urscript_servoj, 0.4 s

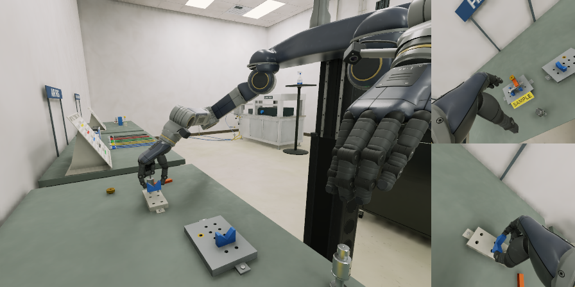R joints 49 59 -89 96 31 -68 51, 548 -175 914, 1 0 -100, 100 0 1, 24, tips 15 19 124, 15 73 125, 6 44 67, -9 40 60, -21 39 54. L joints -93 -54 128 124 62 -102 11, 374 358 1078, 0 0 -100, -100 0 0, 96, tips 15 12 123, 21 -106 124, 4 -106 125, -13 -107 122, -28 -104 102. Torso joints 625. Base. Camera 660 497 1178, -44 -87 -21, -89 46 -2
servoj([0.8473, 1.0316, -1.5530, 1.6716, 0.5433, -1.1941, 0.8822]) # right
rq_move(191) # right
set_thumb([0.015, 0.019, 0.124]) # right
set_index([0.015, 0.073, 0.125]) # right
set_middle([0.006, 0.044, 0.067]) # right
set_ring([-0.009, 0.040, 0.060]) # right
set_little([-0.021, 0.039, 0.054]) # right
servoj([-1.6166, -0.9427, 2.2329, 2.1698, 1.0878, -1.7783, 0.1939]) # left
rq_move(0) # left
set_thumb([0.015, 0.012, 0.123]) # left
set_index([0.021, -0.106, 0.124]) # left
set_middle([0.004, -0.106, 0.125]) # left
set_ring([-0.013, -0.107, 0.122]) # left
set_little([-0.028, -0.104, 0.102]) # left
set_torso([0.625])
set_base([0.000, 0.000, 0.0000])

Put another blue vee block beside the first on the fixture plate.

servoj([0.6231, 1.0488, -1.5162, 1.7552, 0.4857, -1.3991, 1.0933]) # right
rq_move(230) # right
set_thumb([0.016, 0.033, 0.121]) # right
set_index([0.016, 0.059, 0.122]) # right
set_middle([0.006, 0.044, 0.064]) # right
set_ring([-0.010, 0.041, 0.057]) # right
set_little([-0.021, 0.040, 0.052]) # right
servoj([-1.6158, -0.9407, 2.2311, 2.1701, 1.0857, -1.7773, 0.1927]) # left
